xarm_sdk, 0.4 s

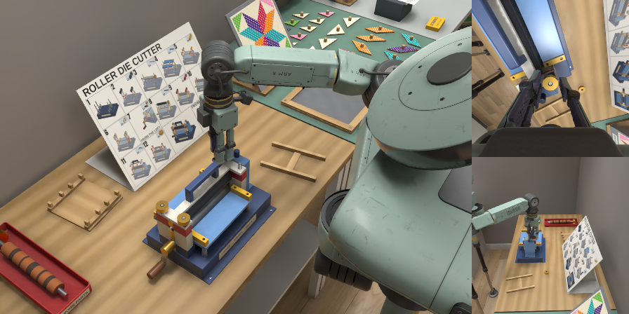R 621 -122 179, 0 0 -100, 92 -38 0, 33. Base. Camera 58 607 1022, 42 -60 -68, -81 -58 1
arm.set_servo_cartesian([621.1, -121.8, 178.9, 179.9, 0.1, 67.4])
arm.set_gripper_position(232)
base.move(0.0, 0.0, 0.0)

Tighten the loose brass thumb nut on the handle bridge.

arm.set_servo_cartesian([621.1, -121.7, 178.4, 179.9, 0.0, 116.4])
arm.set_gripper_position(228)
base.move(-0.1, -0.1, 0.0)
